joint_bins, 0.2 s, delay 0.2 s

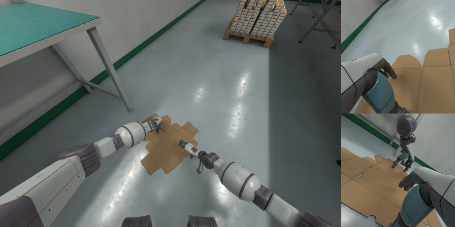R joints 48 37 -49 85 49 -6 -22, 605 -123 56, 23 20 -95, 70 64 30, 119, tips 21 -14 152, 30 129 154, 6 130 154. L joints 82 22 -74 57 13 -30 56, 835 107 39, 0 0 -100, -98 19 0, 60, tips 22 -3 153, 21 -113 154, 8 -55 93. Torso joints 88. Base. Head 0 55. Camera 320 0 996, 57 0 -82, 0 -100 0

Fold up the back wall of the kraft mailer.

128 117 139 126 118 105 129 255 128 128 128 128 128 128 128 128 128 128 125 128 121 127 132 128 130 128 128 128 128 128 128 128 128 128 128 128 128 128 128 128
